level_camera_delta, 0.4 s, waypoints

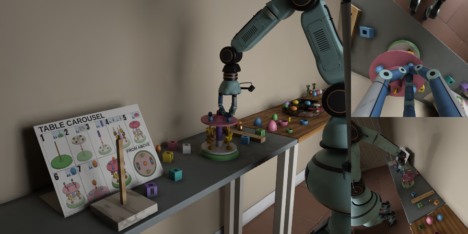R 223 359 1351, -1 100 0, -64 -1 -77, 0, tips 0 -8 147, 7 2 144, -7 3 147. Base. Camera 1354, -1 26 97, 100 2 0

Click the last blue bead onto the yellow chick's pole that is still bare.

R499494501500500499521t500486500i512510502m490508500
